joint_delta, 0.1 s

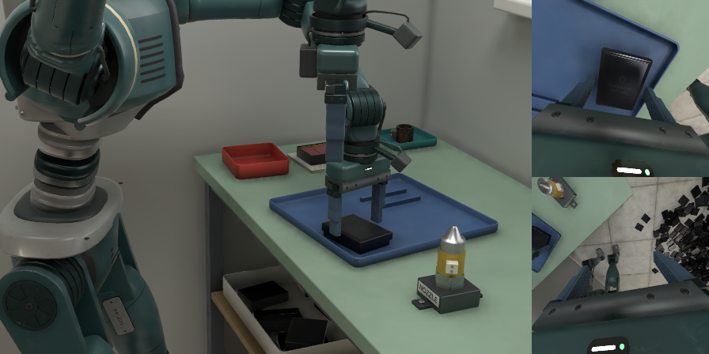R joints -23 135 28 111 -52 75 -144, 401 -283 1172, 0 0 -100, 0 -100 0, 110. L joints 90 25 -117 94 87 -63 -160, 452 102 890, 1 0 -100, -76 -65 -1, 86. Torso joints 470. Base. Camera 383 -1337 1514, -6 93 -35, 100 7 1

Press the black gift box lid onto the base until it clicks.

R499500500499500500500500 L512505508510509486499469 B500500500
